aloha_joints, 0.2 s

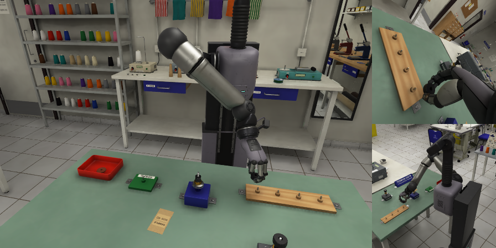R joints 118 20 45 119 50 46 -76, 463 19 75, 0 0 -100, 97 26 0, 20, tips 13 22 104, 20 55 105, 5 55 105, -8 36 47. Torso joints 817. Base. Camera 1029 -160 501, -91 -5 -42, -5 100 0
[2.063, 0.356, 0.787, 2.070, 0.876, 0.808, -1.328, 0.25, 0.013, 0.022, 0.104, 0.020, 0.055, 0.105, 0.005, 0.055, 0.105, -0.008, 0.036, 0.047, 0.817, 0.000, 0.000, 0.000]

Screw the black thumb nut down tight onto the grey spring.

[2.217, 0.534, 0.704, 2.144, 0.965, 0.721, -1.504, 0.07, 0.014, 0.033, 0.102, 0.019, 0.049, 0.103, 0.005, 0.050, 0.103, -0.008, 0.036, 0.047, 0.817, 0.000, 0.000, 0.000]
